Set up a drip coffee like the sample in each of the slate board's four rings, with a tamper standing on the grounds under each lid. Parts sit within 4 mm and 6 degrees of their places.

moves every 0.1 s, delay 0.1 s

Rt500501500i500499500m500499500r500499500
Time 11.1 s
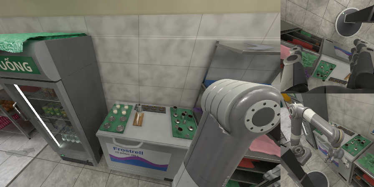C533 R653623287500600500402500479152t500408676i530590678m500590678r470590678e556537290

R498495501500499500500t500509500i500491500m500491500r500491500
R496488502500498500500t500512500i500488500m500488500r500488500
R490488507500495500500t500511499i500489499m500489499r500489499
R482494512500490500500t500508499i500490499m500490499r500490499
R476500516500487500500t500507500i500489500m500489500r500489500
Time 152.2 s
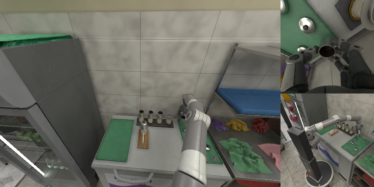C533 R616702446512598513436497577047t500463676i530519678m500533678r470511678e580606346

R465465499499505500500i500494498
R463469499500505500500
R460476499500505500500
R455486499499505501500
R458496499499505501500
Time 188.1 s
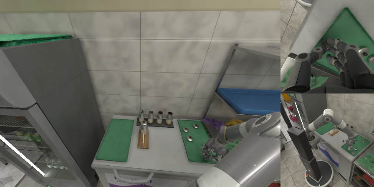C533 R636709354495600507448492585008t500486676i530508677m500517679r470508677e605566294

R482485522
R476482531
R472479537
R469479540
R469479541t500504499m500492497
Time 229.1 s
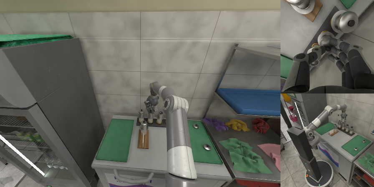C533 R532680449496600508448491585016t500482675i530515677m500522679r470516677e548586349

Rt500489501i500508501m500503499r500507501
R501500500r500506501
Rt500497501
R501498500
R502490499t500501500i500501500
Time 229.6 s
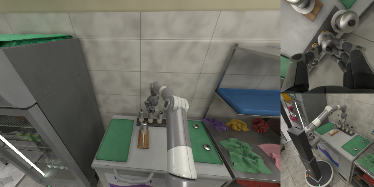C533 R533680449496600508448491585030t500472676i530524678m500525678r470524678e549587348

R505482497t500501500m500499500
R514482491
R525488485e518482487
R536496479e525481483
R542503474e527480481
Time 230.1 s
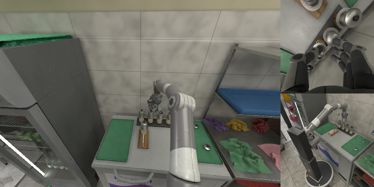C533 R541673444496600508448491585028t500473676i530524678m500524678r470524678e553580344

R543507473e526483481
R543510473e525486482
R543512473e524489483
R543512473
R544512473
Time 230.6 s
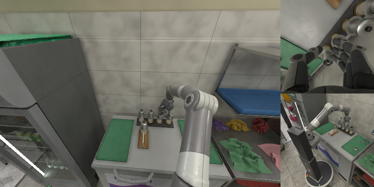C533 R565678429496600508448491585028t500473676i530524678m500524678r470524678e567571334

R545513473
R544513473
R543514473
R543514473
R543514474
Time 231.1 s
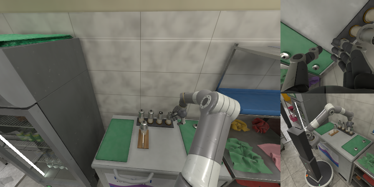C533 R590686414496600508448491585028t500473676i530524678m500524678r470524678e579568325

R543514474
R543515474
R543516473
R543515473e524508485
R543515473
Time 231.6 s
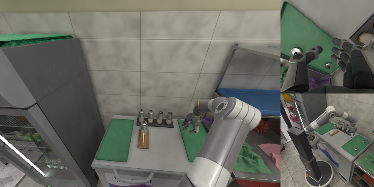C533 R614694400495600508448491585028t500473676i530524678m500524678r470524678e591569317

R543516474
R543516474
R542517474
R542517474
R540516475
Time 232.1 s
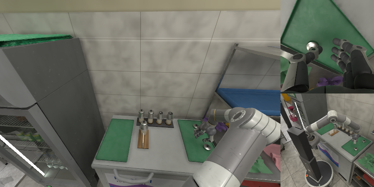C533 R638703385495600508448491585028t500473676i530524678m500524678r470524678e604576309

R532513480500500500500
R522509486
R511504493
hold
hold
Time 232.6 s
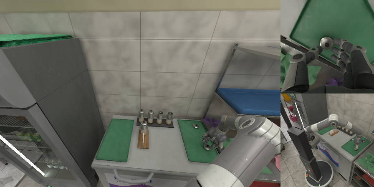C533 R651708377495600508448491585028t500473676i530524678m500524678r470524678e611582305

hold
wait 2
R499500501
hold
hold
R499500500
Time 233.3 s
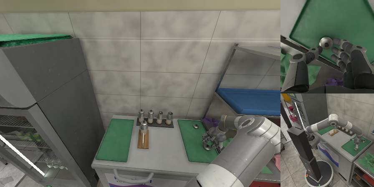C533 R651708378495600508448491585028t500473676i530524678m500524678r470524678e611582305

hold
R500504500
R501512500
R501518499
R500518500
R500513500
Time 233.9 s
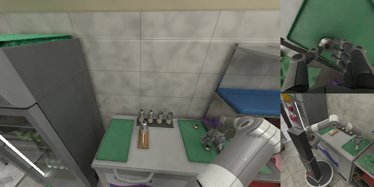C533 R651713377495600508448491585028t500473676i530524678m500524678r470524678e612584306

hold
hold
hold
hold
Rt500504500i500496500m500496500r500496500
Rt500512500i500489500m500489500r500489500
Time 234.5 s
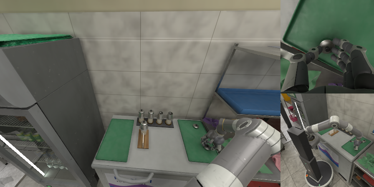C533 R651716378495600508448491585028t500473676i530524678m500524678r470524678e613586307

Rt500503500i500499500m500498500r500499500
Rt500506498i500497499m500497499r500498499
R500501500
Rt500507497i500496499m500494498r500496499
Rt500507499i500496500r500496500
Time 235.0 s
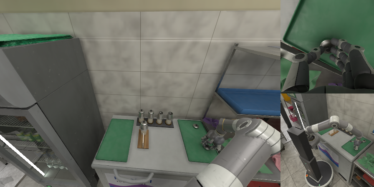C533 R651716378495600508448491585017t500480675i530519677m500520678r470519677e613586307

Rt500506499m500494499r500496500
Ri500498500
hold
Rm500494498r500499500
R499501500i500499500
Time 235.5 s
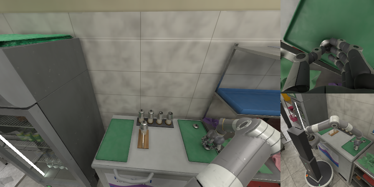C533 R651716378496600507448491585013t500483674i530515677m500520679r470515677e613586307

hold
R500500500t500504499
R500499500m500494498
R500496500
R499492500i500499500r500499500
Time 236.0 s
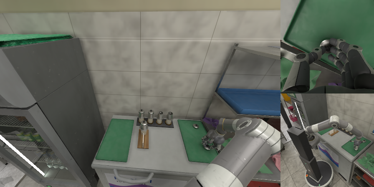C533 R651716377495600507448491585012t500484675i530514677m500519678r470514677e612586307

R500489500m500493499
R500488500
R501492500t500504499
R500497500i500499500r500499500
hold
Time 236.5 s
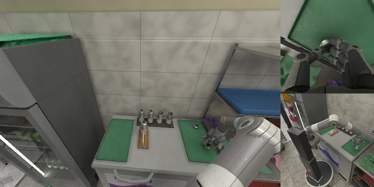C533 R651711377495600508448491585012t500484675i530513677m500518679r470513677e611583306

Rt500505498
R499499500
R495494504
R489489509
R480483516
R472480522
